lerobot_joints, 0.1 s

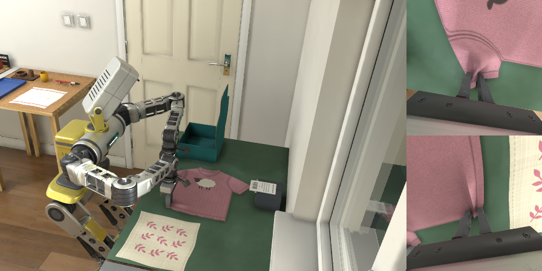R joints 98 29 -101 109 -86 81 -101, 393 -74 14, 1 0 -100, 0 -100 0, 16. L joints 98 44 -101 128 92 -82 84, 325 133 14, -1 0 -100, 0 -100 0, 16. Torso joints 260. Base. Camera 783 -1314 1124, -17 84 -51, 97 23 5
{"right_j1.pos": 97.6, "right_j2.pos": 28.8, "right_j3.pos": -100.8, "right_j4.pos": 108.9, "right_j5.pos": -86.4, "right_j6.pos": 81.3, "right_j7.pos": -101.1, "right_grip.pos": 15, "left_j1.pos": 98.3, "left_j2.pos": 43.9, "left_j3.pos": -101.3, "left_j4.pos": 128.3, "left_j5.pos": 91.6, "left_j6.pos": -82.0, "left_j7.pos": 83.8, "left_grip.pos": 14, "t1.pos": 259.8, "forward.pos": 0.0, "left.pos": 0.0, "turn_left.pos": 0.0}

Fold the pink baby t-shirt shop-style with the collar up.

{"right_j1.pos": 97.2, "right_j2.pos": 28.2, "right_j3.pos": -100.9, "right_j4.pos": 108.1, "right_j5.pos": -86.1, "right_j6.pos": 81.3, "right_j7.pos": -101.3, "right_grip.pos": 10, "left_j1.pos": 98.0, "left_j2.pos": 43.9, "left_j3.pos": -101.6, "left_j4.pos": 128.4, "left_j5.pos": 91.0, "left_j6.pos": -81.8, "left_j7.pos": 83.9, "left_grip.pos": 9, "t1.pos": 259.3, "forward.pos": 0.0, "left.pos": 0.0, "turn_left.pos": 0.0}
